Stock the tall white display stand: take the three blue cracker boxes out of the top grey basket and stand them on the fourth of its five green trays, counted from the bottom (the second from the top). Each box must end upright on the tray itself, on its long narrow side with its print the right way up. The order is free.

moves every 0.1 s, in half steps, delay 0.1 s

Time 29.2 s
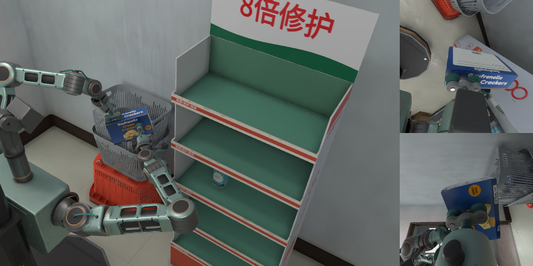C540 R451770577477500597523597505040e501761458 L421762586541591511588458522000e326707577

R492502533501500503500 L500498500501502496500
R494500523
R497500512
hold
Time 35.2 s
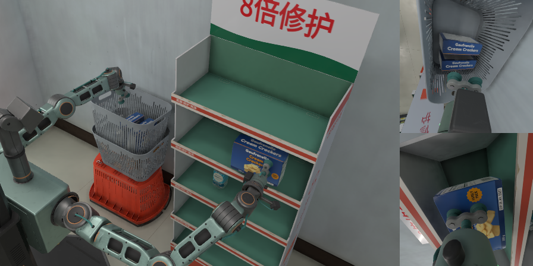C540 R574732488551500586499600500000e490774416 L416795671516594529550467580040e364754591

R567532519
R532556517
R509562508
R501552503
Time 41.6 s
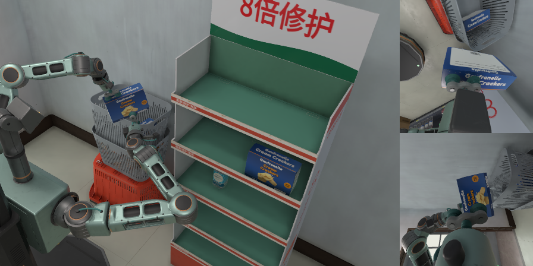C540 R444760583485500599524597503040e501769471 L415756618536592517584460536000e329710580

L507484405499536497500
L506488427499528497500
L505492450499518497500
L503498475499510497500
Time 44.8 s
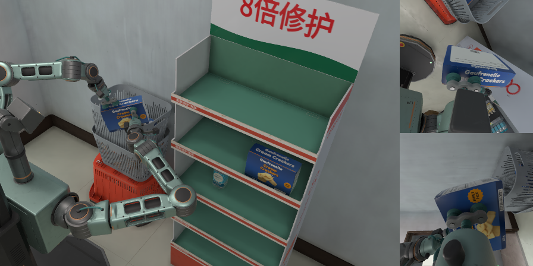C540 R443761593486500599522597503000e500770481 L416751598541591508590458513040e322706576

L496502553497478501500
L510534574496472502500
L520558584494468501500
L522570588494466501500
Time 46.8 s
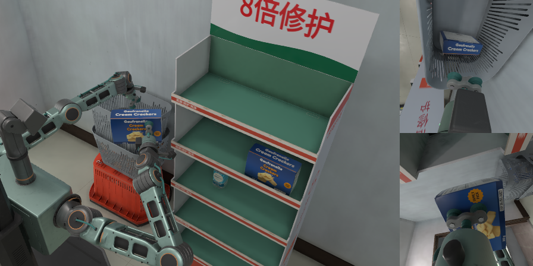C540 R466732532493500600500600500000e493769424 L432795661523594525547467582040e369757587

R559482424500524500500e458550427
R581492439500530500500e459546433
R594498448500534500500
R605504453500536500500
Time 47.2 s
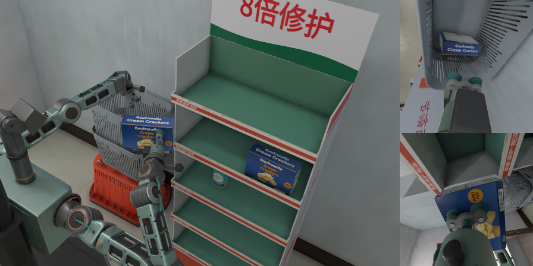C540 R479729516510500600501600500000e488775413 L431795661523594525547467582040e369757588

R613508456500536500500
R618514459501536503500
R616516461502536504500
R590512472501528503500
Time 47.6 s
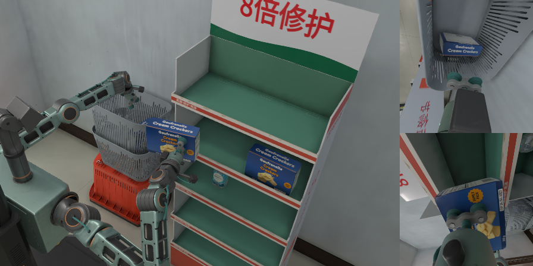C540 R501730508534500594500600500000e483780406 L430796661523594525547466582040e370757587

R553504486500520500500
R525500495
R511500498
hold
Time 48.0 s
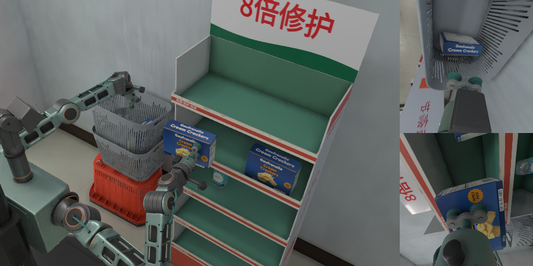C540 R511731505545500589500600500000e482781405 L431796661523594525547466582040e370757587

hold
hold
hold
R513500516502502501500
R528498534502504501500
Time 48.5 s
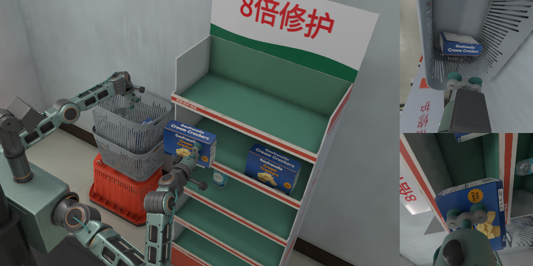C540 R511731505545500590500600500000e482781405 L431796661523594525547466582040e370757587

R549500555500506500500
R564500570500506500500
R573502581500508500500
R575500585502508501500
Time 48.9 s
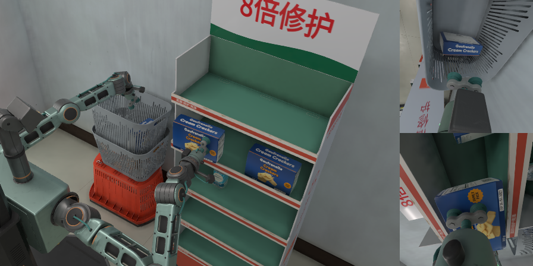C540 R520731515548501588500600500000e487777412 L431796661523594525547466582040e370757587

R577500586503508499500
R575502585501508498500
R572504590
R566508588e527484574
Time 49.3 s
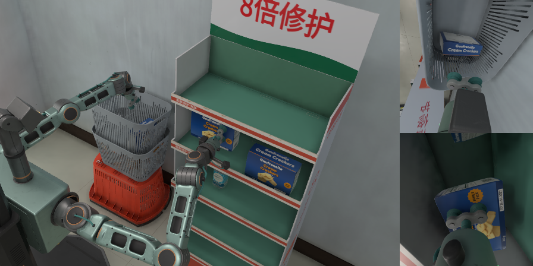C540 R536732533552500585500600500000e494771425 L431796661523594525547466582040e370757587

R548530572502502501500
R532554549
R516558523
R505552506
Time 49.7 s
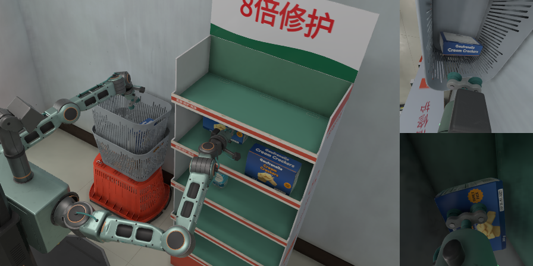C540 R547738548554501584499600500000e498769436 L431796661523594525547466582040e370757587

R498540499
R498526499
R500514500
hold
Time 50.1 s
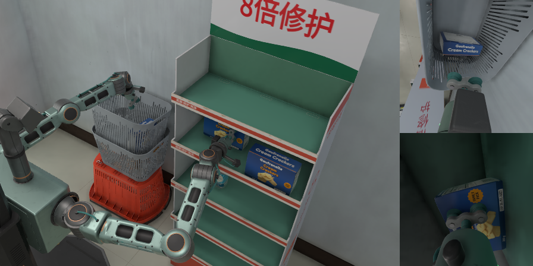C540 R548747549554500584499600500000e498772434 L431796661523594525547466582040e370757587

R499506502498500499500
hold
hold
R499504502498500499530 L502518504
R499502502 L504538505501498498500
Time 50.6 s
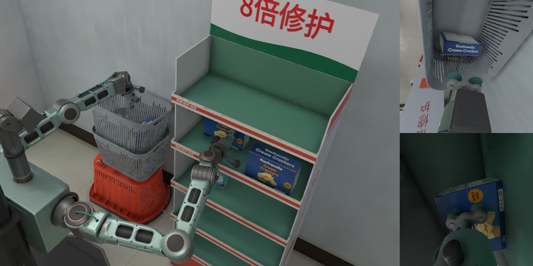C540 R548747549554499584500600501000e498772434 L431796661523594525547466582040e370757587

L506566509504498498500
L509582511504498498500e498530511
L510598514504498498500
R499498502 L510602514505498496500
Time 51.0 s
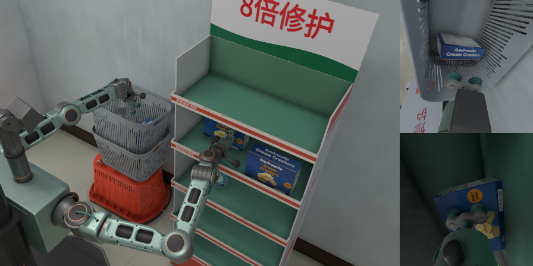C540 R548747549554500584500600500040e498772434 L432808663524593527546465582040e370762588

L508598513505498496500
L509590511507498497500
L505572503503498499500e499538502
L499552494500500500460e494514505
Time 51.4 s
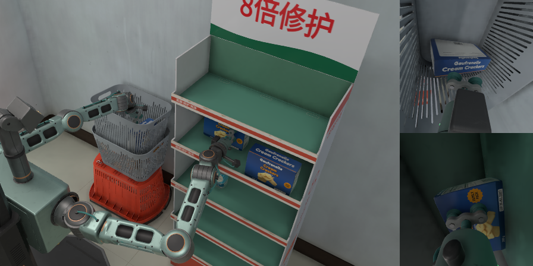C540 R548747549554500584500600500040e498772434 L434828665525592530544461581040e370774590

L491532484493500503500e492498504
L488524475488502507500e498496503
L485516473483502510500e502498501
L485510473483502510500e502500497
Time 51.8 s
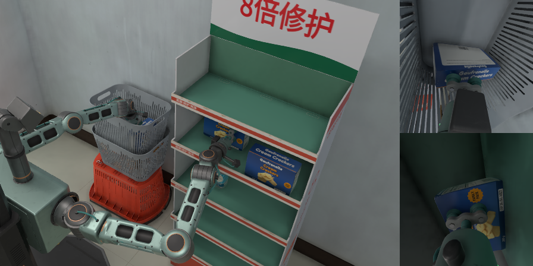C540 R548747549554500584500600500040e498772434 L433836663523594527545465583000e370775591

L484504474483500510500e503502495
L485504475484500509500e502504494
L489506480485502507500e501506498
L493508485489502505500e501508498
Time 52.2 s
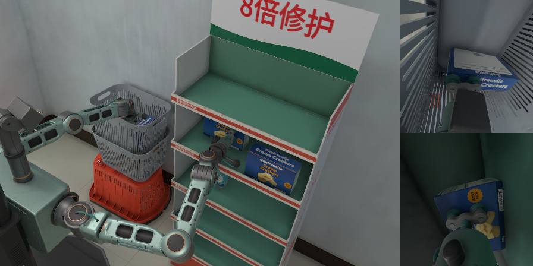C540 R548747549554500584500600500040e498772434 L429838657516598515547479586000e370776590

L496508492493500503500e500506500
hold
hold
hold
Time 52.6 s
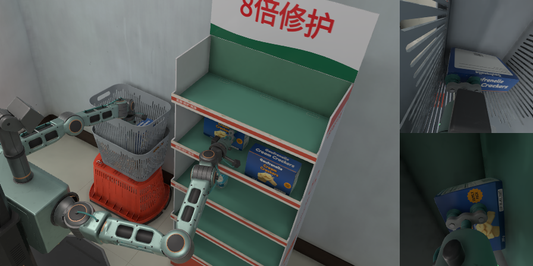C540 R548747549554500584500600500040e498772434 L428838655512599509549486586000e371777590

R489494485 L504486505504500498500
R475488466 L506464509505500496500
R455484442500496500500 L508432513507500493500
R436482427500490500500 L508412513510500492500
